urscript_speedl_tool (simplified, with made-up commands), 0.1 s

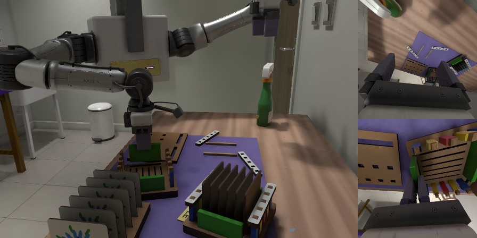R -107 318 727, 0 100 0, 9 0 -100, 8. L 279 34 967, 0 100 0, 11 0 -99, 94. Base. Camera 413, -1 32 95, 100 3 0

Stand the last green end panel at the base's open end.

right: speedl(in_tool([-0.003, 0.002, 0.013, -0.01, 0.00, -0.03]), a=5)
right: rq_move(255)
left: speedl(in_tool([0.000, 0.000, 0.000, 0.00, 0.00, 0.00]), a=5)
left: rq_move(0)
set_base([0.000, 0.000, 0.00])
